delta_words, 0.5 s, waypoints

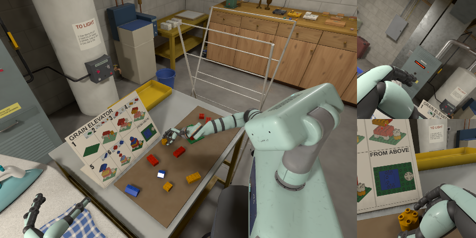R -85 866 768, -71 63 -33, -42 0 91, 29, tips 13 11 105, 13 68 106, 5 37 62. L -241 397 193, 7 13 99, 100 -3 -7, 81, tips 13 10 103, 18 -89 104, 3 -89 105. Base. Camera 893, -1 68 74, 100 1 0

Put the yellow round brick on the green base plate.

R left 2 down 1 near 1 close 12t500508500i500490500m500500501 L right 0
